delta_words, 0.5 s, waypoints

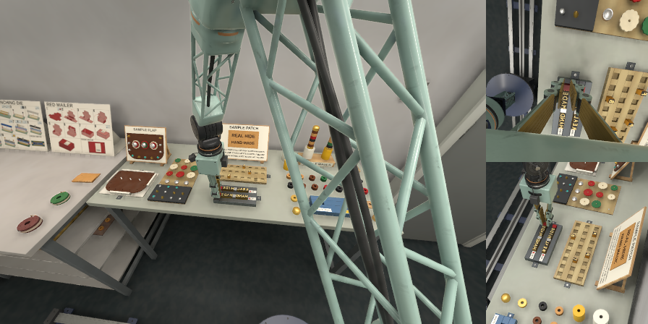R -121 608 504, 0 100 0, 11 0 99, 16. Camera 660, 0 65 76, 100 0 0

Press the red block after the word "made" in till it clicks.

R up 3 tipaway 0 open 7
